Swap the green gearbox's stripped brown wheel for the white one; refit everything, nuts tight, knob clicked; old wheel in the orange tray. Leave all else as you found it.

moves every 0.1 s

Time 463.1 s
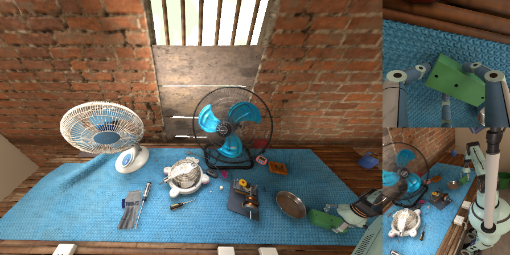C537 R691700314500600500406500535070t500457647i538522646m463521646e630584284

Rt500505500i496498500m504498500
Rt500505500i496498500m504498500
Rt500505500i501500500m500500501
Rt500503500i497498500m503498500
Rt500508498i488493498m512494498
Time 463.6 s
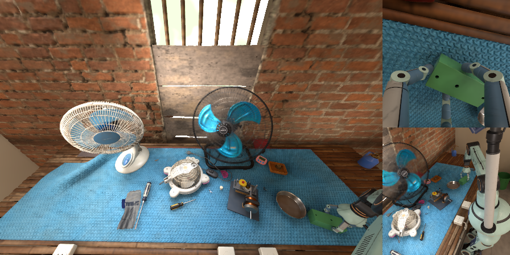C537 R691700314500600500406500535063t500463647i536520647m465520647e630583284

Rt500513496i480489495m520489494
Rt500514495i479489493m521489492
Rm520490493
Rt500513496
hold
Ri480491494
R500499500
R500495500
R500488500
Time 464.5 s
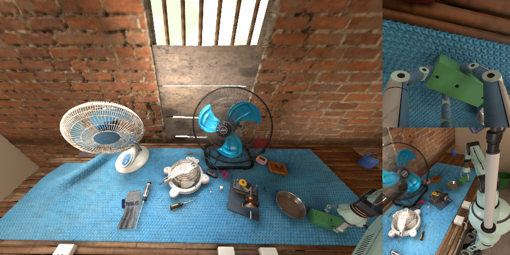C537 R690700314500600500406500535060t500464646i535519646m466519646e630583284

R500475500
R499461500
R494452503
R487451506i479492494m521491494
R476457511499500501500
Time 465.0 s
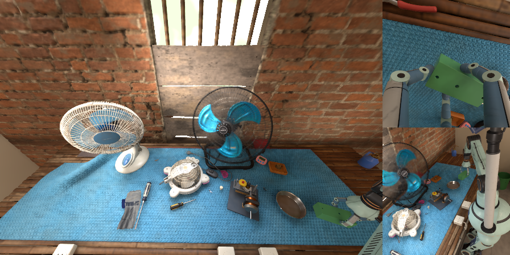C537 R687678315501600501406501535060t500464646i534519646m466519646e624566283

R466466515
R457478518
R452486520
R451491521t500512497m522492493
R451493521
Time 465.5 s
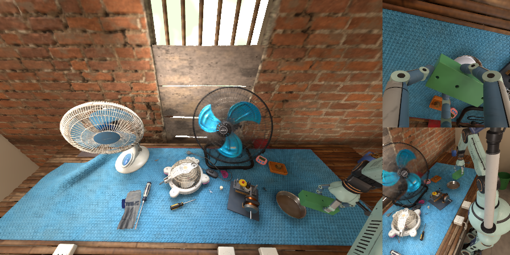C537 R667667323501600500407501536060t500465646i534520646m466519646e609550287

R451494521
R451494521
R450493521
R450493521
R452494521
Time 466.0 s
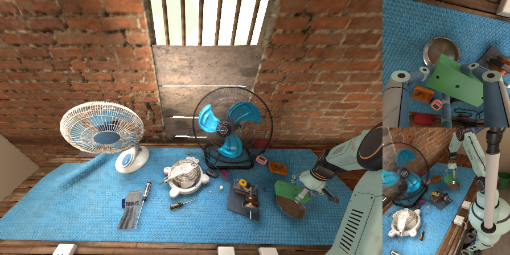C537 R639664335501600500406501535060t500465646i534520646m466519646e593541292

R451494521500500502500i478492493
R451493521
R450493521
R450494521
R451495521
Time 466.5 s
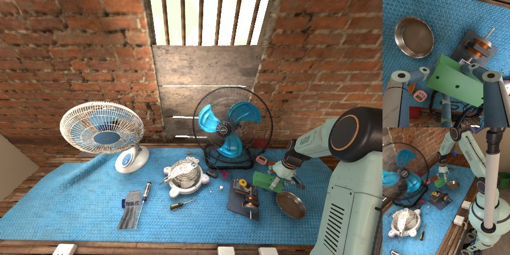C537 R609660348500600500407500536060t500465646i534520646m466519646e579537295

R454499519500501501500
R459505517
R474513511t500511497i478492493m523492493
R488517505
R497512502
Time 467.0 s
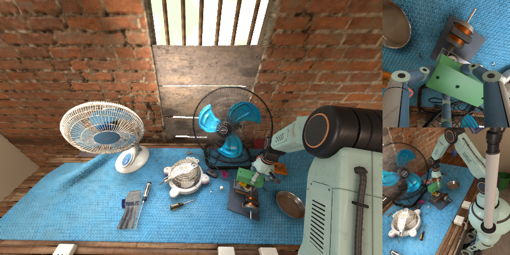C537 R592664355499600499407500536060t500465646i534520646m466520646e571539300

hold
hold
hold
R501508499
R502517499500499501500
